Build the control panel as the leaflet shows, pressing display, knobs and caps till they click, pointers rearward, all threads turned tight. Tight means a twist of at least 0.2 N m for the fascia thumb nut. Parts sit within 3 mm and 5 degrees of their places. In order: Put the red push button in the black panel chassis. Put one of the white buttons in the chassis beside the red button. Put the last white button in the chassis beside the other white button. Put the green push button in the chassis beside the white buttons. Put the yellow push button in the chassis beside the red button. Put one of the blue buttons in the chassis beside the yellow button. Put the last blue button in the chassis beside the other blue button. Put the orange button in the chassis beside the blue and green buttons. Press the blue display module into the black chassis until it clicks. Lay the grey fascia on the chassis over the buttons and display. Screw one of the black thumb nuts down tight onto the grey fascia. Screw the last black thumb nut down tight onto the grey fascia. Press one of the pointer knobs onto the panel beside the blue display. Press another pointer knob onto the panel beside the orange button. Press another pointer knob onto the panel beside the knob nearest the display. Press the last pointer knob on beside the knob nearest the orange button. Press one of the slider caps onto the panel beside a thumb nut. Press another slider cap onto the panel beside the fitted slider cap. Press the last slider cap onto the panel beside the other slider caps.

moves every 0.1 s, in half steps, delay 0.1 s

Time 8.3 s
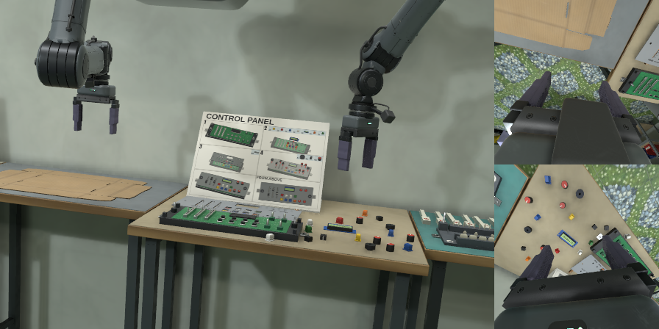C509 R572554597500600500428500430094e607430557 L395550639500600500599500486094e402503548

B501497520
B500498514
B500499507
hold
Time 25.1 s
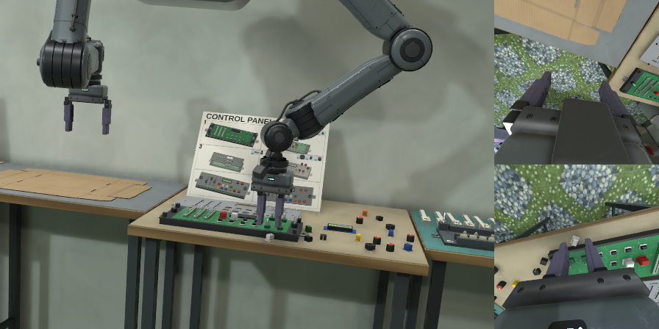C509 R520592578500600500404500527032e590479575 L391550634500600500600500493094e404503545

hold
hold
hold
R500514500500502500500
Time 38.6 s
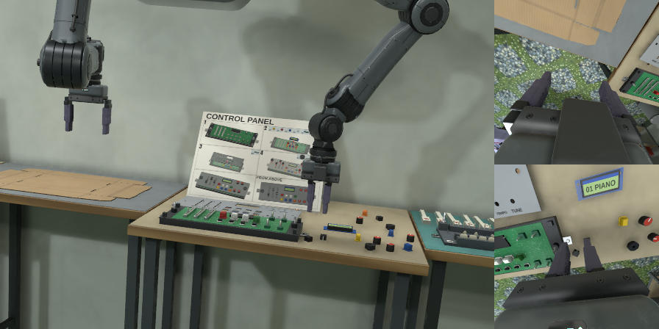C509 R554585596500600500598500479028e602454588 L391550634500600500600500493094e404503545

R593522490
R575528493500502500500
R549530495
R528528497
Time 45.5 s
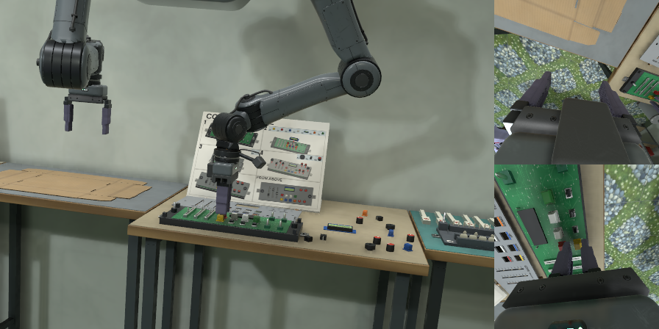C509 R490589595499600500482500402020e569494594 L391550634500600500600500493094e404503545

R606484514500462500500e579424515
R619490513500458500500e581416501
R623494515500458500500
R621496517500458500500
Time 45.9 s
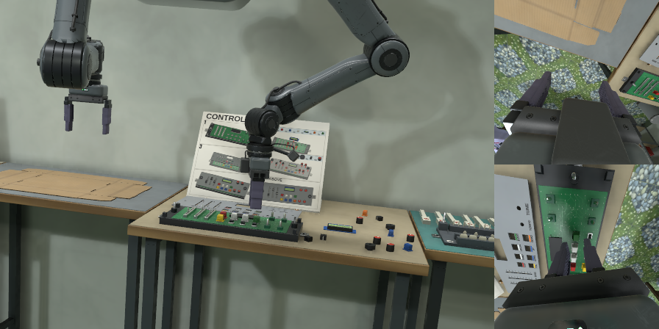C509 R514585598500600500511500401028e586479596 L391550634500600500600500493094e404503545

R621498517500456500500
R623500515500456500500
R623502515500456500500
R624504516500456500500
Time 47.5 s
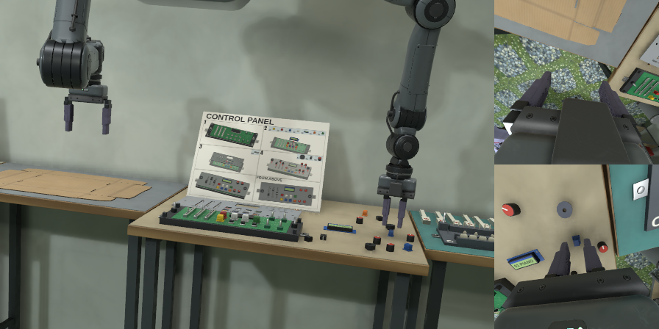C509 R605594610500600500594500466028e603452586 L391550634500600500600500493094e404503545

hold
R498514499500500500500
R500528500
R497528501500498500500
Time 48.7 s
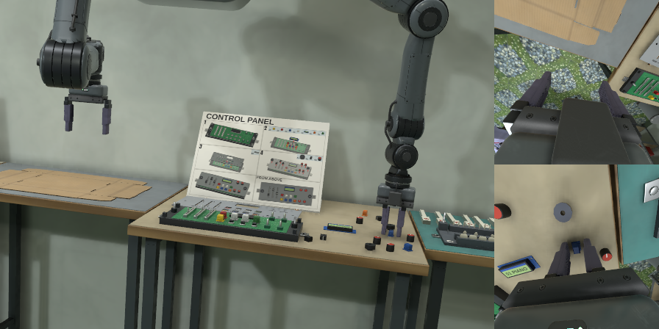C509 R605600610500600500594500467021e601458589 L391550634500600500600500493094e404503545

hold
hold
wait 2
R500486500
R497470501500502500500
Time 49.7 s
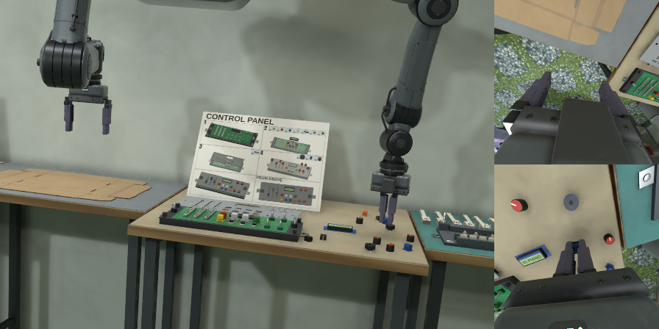C509 R598590609500600500591500458011e604451584 L391550634500600500600500493094e404503545

R390476484499540502500
R384482482500544500500
R382486481500544500500
R381490483500544500500e488528521
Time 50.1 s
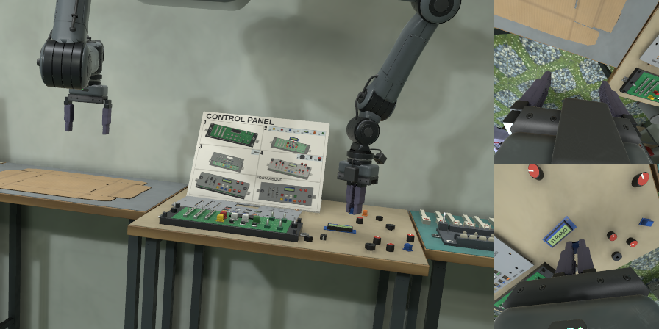C509 R577586606500600500576500435011e605449582 L391550634500600500600500493094e404503545

R382492481500544500500e484536528
R381494483500544500500e478544529
R384498479499544502500e471554529
R381500483499546502500
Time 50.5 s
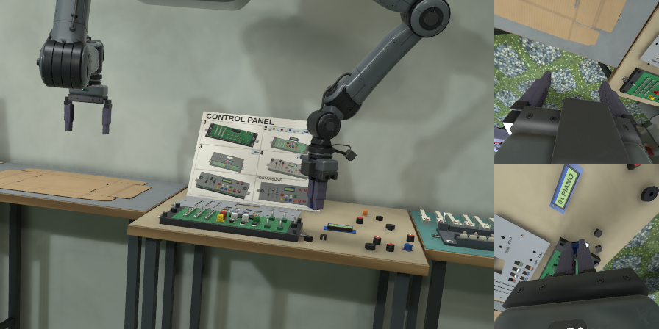C509 R550584602500600500550500413011e601457587 L391550634500600500600500493094e404503545

R383500484500546500500
R382502481500544500500
R382506481500544500500
R387510482500544500500e430580518
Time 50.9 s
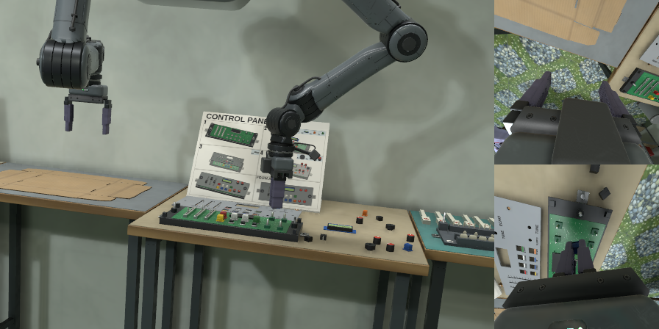C509 R521584597500600500513500401011e592472593 L391550634500600500600500493094e404503545

R397514484498538499500
R414516488498532499500
R439518490500524500500
R464518493500516500500
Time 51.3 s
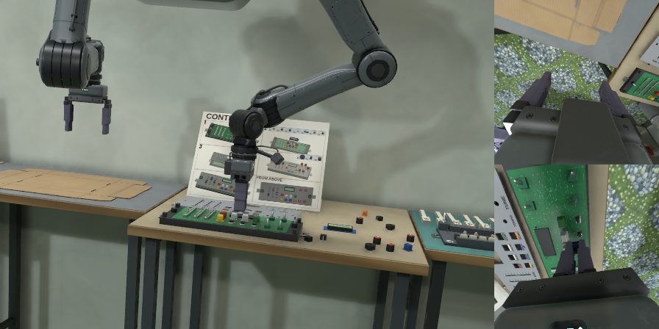C509 R500587594500600500485500401011e577488595 L391550634500600500600500493094e404503545

R485512497
hold
R500500500
hold
hold
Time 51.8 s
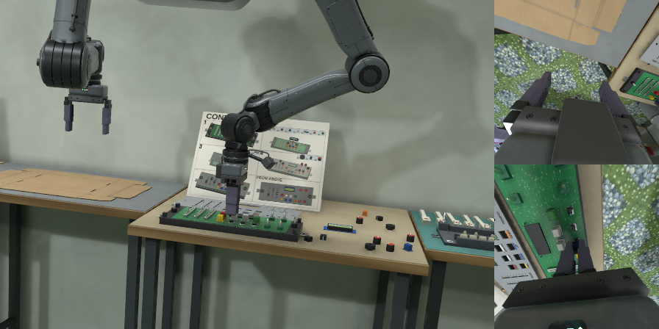C509 R496589593500600500481500402011e572492594 L391550634500600500600500493094e404503545

R500504500502500501500
R502510501
R502516501
R500520500
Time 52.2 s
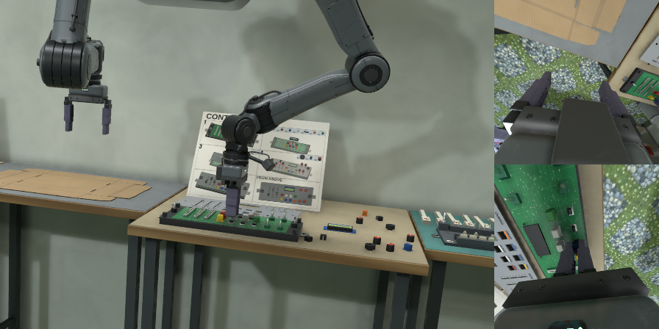C509 R497590593500600500481500402011e572492594 L391550634500600500600500493094e404503545

R500518500
R500514500
hold
hold
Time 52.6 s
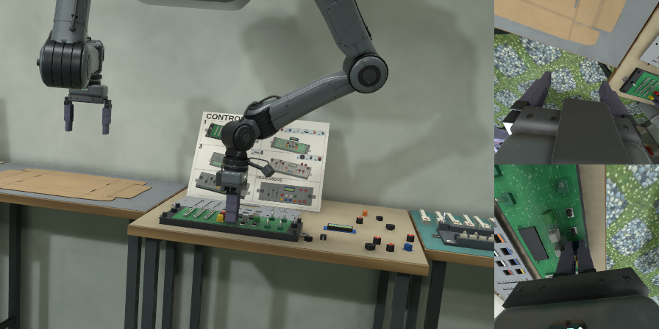C509 R497594593500600500481500402011e571493594 L391550634500600500600500493094e404503545

R500502500500500500510
R500502500500500500509
hold
hold
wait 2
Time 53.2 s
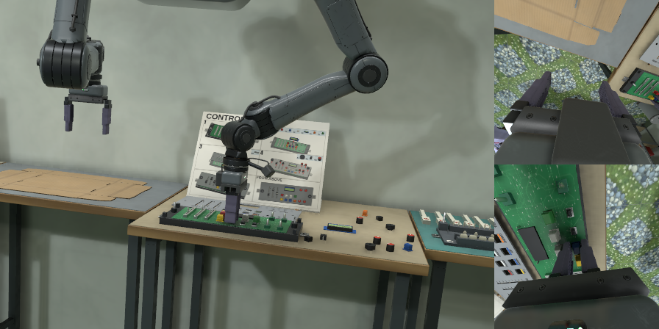C509 R497594593500600500481500402020e571493594 L391550634500600500600500493094e404503545

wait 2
R500482500
R503466499500502500508
R527464496500506500500
R556472492500512500500e549462487
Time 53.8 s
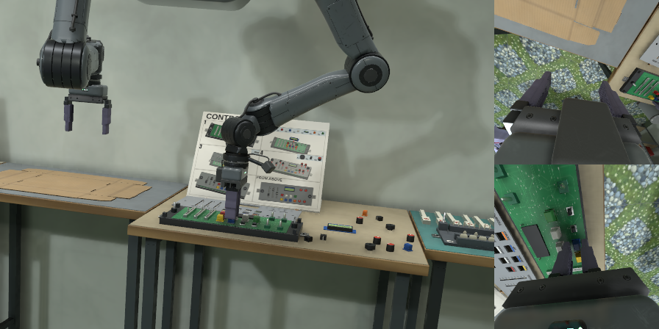C509 R497591593500600500480500402020e573492594 L391550634500600500600500493094e404503545

R584480489500518500500e567444483
R603486487500522500500
R614490485500526500500
R617492484500526500500
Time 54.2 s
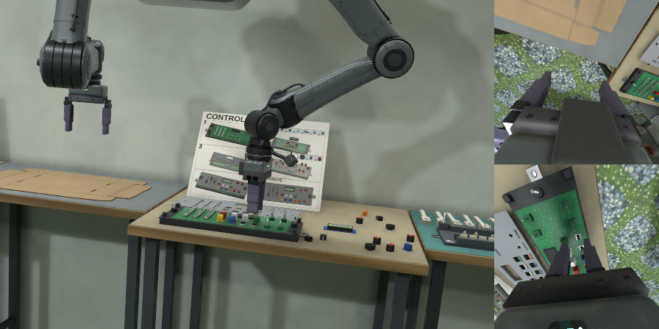C509 R514586591500600500468500405028e587480589 L391550634500600500600500493094e404503545

R618494486500526500500
R620498487500526500500
R620500487500526500500
R618502486500526500500
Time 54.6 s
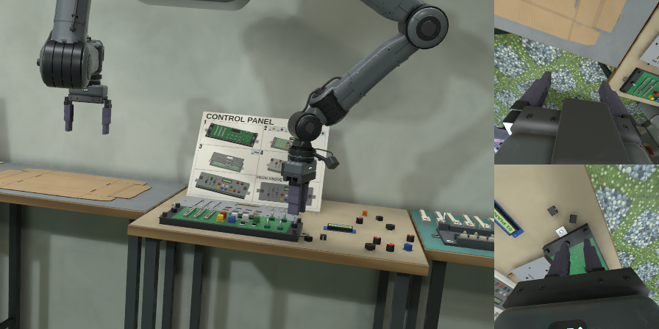C509 R537584588500600500451500413028e600463579 L391550634500600500600500493094e404503545

R618504486500526500500
R618504486500526500500
R618506486500526500500
R618510486500526500500
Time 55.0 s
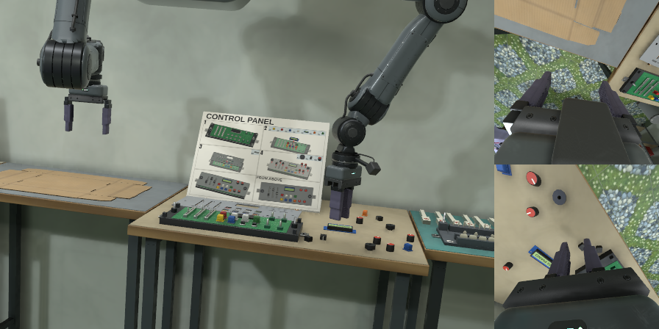C509 R567585585500600500433500426028e605449572 L391550634500600500600500493094e404503545

R617514484500526500500
R614516485500526500500
R601518486500522500500
R583522488500518500500
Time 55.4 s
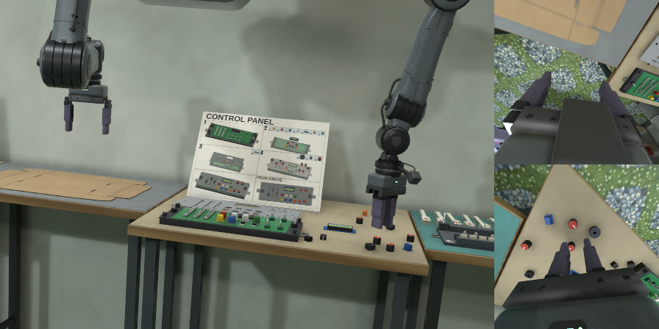C509 R593588582500600500419500441028e607444570 L391550634500600500600500493094e404503545

R555526494500514500500
R533526498500508500500e494522513
R516516498
hold
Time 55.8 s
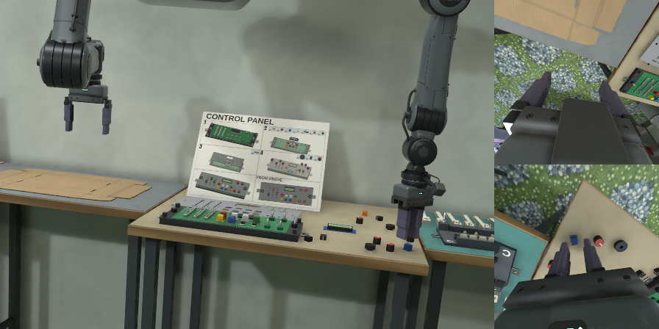C509 R606593580499600500413499450028e606448571 L391550634500600500600500493094e404503545

hold
hold
R497516501
R500530500
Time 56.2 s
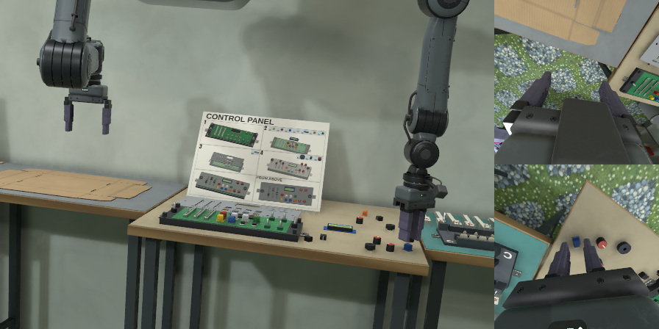C509 R607594580500600500413500450028e606449571 L391550634500600500600500493094e404503545

R498528499
R500520500
R502510501
hold
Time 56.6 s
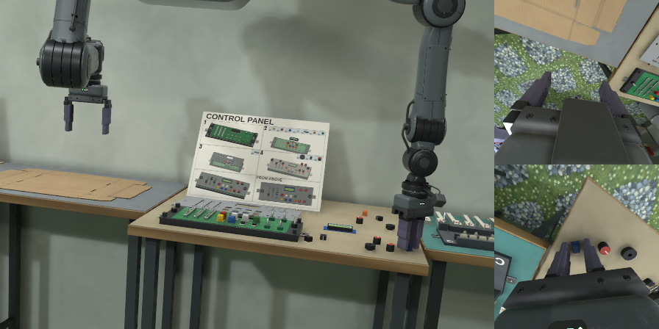C509 R607600580499600500413500450028e604454573 L391550634500600500600500493094e404503545

hold
R500500500501500498472
R500500500
hold
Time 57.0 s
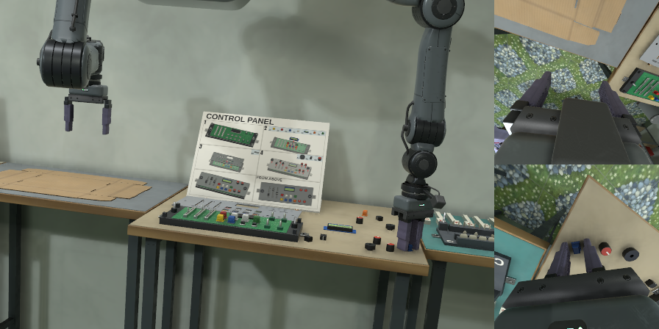C509 R607600580500600500413500450028e604455573 L391550634500600500600500493094e404503545

hold
hold
hold
hold
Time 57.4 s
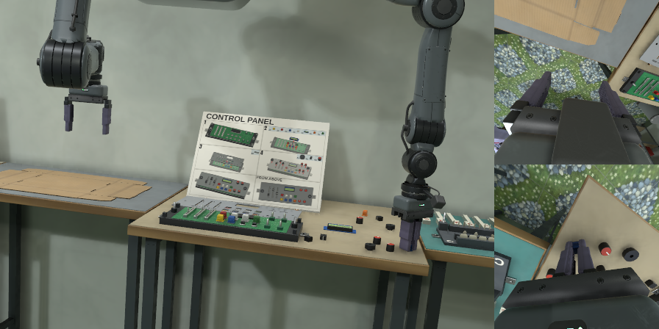C509 R607600580500600501413500450011e604455573 L391550634500600500600500493094e404503545

hold
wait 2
R500486500
R497470501500498500500
R479458503500494500500
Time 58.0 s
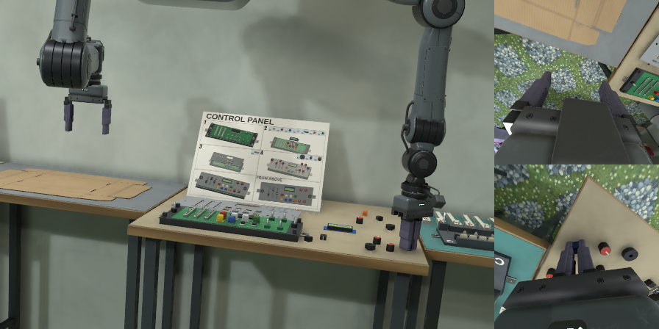C509 R607599580500600501413500450011e604453572 L391550634500600500600500493094e404503545

R452454506499490502500
R420458509499482502500
R395466513500474500500
R379476515500472500500
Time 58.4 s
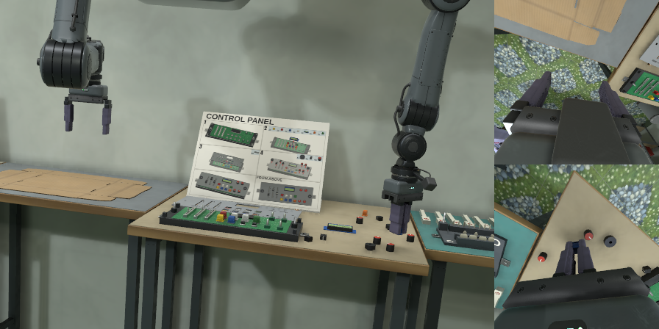C509 R597589581500600500418500443011e607445570 L391550634500600500600500493094e404503545

R376482516500472500500
R375488514500470500500
R375492514500470500500
R372494515500470500500e483552532
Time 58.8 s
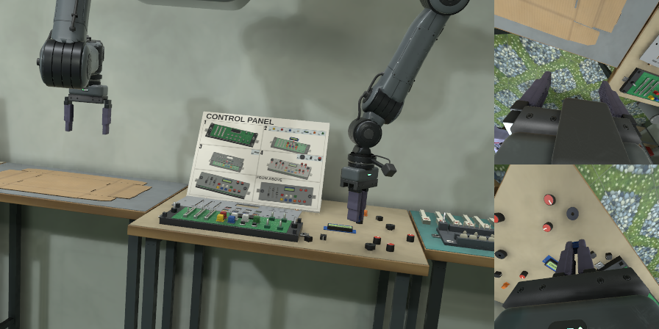C509 R570585584500600500433500426011e606448572 L391550634500600500600500493094e404503545

R373496516499470502500
R375500517500470500500
R375502514500472500500
R373504513500472500500
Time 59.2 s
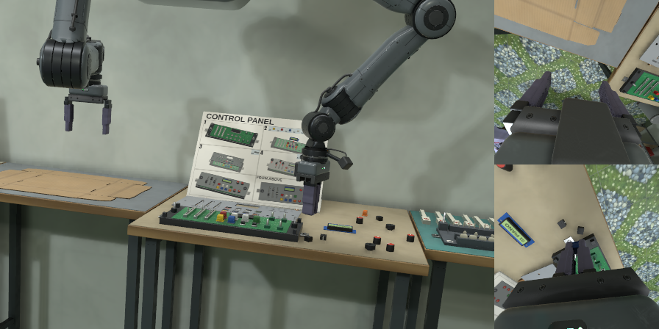C509 R545584587500600500449500414011e601461579 L391550634500600500600500493094e404503545

R377508514500472500500e438586550
R389514514500474500500e432580548
R405516513500478500500e432568536
R432520507498484499500
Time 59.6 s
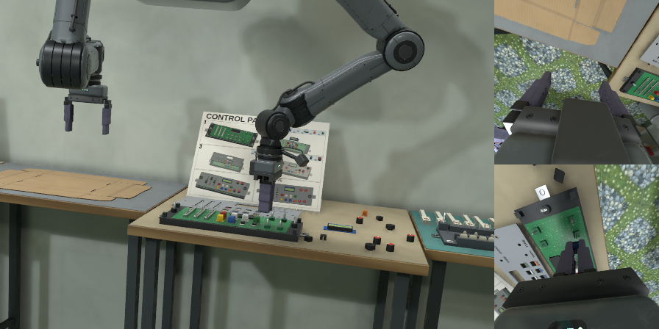C509 R515586591500600501472501404011e587480589 L391550634500600500600500493094e404504545

R459520504498490499500
R480512501
hold
hold
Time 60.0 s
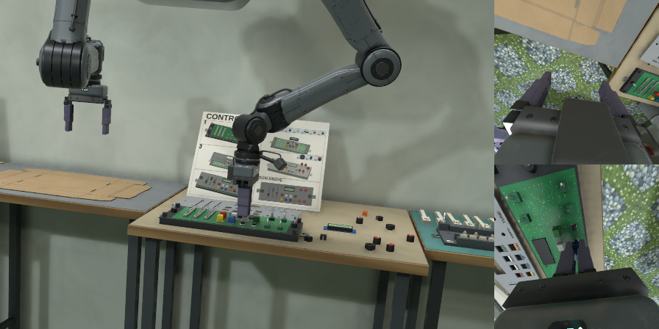C509 R504589592501600500480500402011e578488592 L391550634500600500600500493094e404503545

hold
R502506501501498503500
R502512501
R503516499
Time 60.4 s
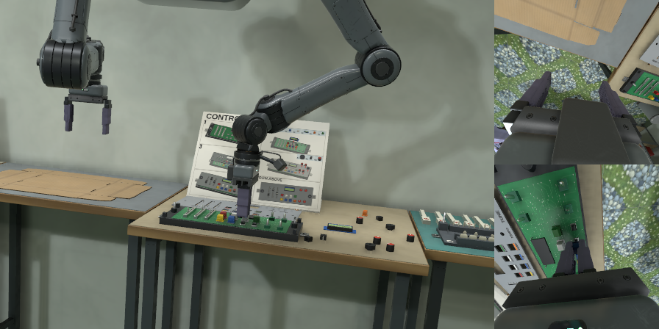C509 R504590592500600500481500402011e578488593 L391550634500600500600500493094e404503545

R500520500
R500518500
R500512500
R500506500
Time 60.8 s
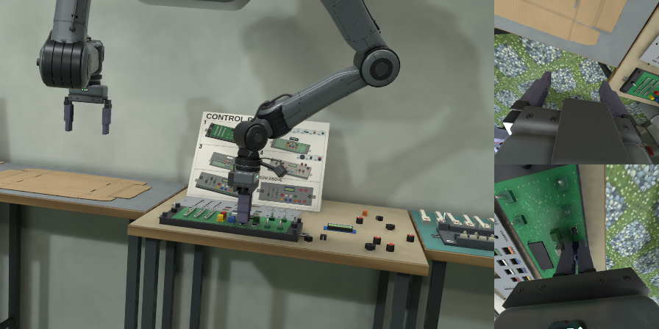C509 R504594592499600500481500402011e577488593 L391550634500600500600500493094e404503545

hold
hold
R500504500500500500510
R500504500500500500509
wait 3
